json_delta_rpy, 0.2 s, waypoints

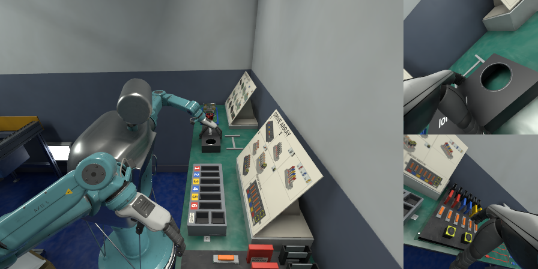R 339 -420 241, 0 0 -100, 94 -35 0, 96, tips 15 -12 123, 21 106 124, 4 106 125. L 467 373 31, 0 0 -100, -100 -2 0, 96, tips 15 17 119, 21 -110 121, 4 -106 125. Base. Camera 463 -702 701, -4 86 -52, 100 3 -3

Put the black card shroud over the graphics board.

{"right": {"position": {"x": 0.4, "y": 0.3, "z": 0.2}, "rotation": {"roll": 0.2, "pitch": 0.0, "yaw": 0.0}, "thumb": {"thumb_x": 0.0, "thumb_y": 0.1, "thumb_z": 0.0}, "index": {"index_x": 0.0, "index_y": -0.1, "index_z": 0.0}}, "left": {"position": {"x": -0.4, "y": 0.0, "z": -1.1}, "rotation": {"roll": 0.0, "pitch": 0.1, "yaw": 0.0}, "grip": 0.95, "thumb": {"thumb_x": 1.0, "thumb_y": -29.0, "thumb_z": 5.4}, "index": {"index_x": -1.1, "index_y": 20.9, "index_z": 5.2}, "middle": {"middle_x": 0.0, "middle_y": 15.2, "middle_z": 1.1}}, "base": {"forward": -0.3, "left": -0.2, "turn_left": 0.0}}
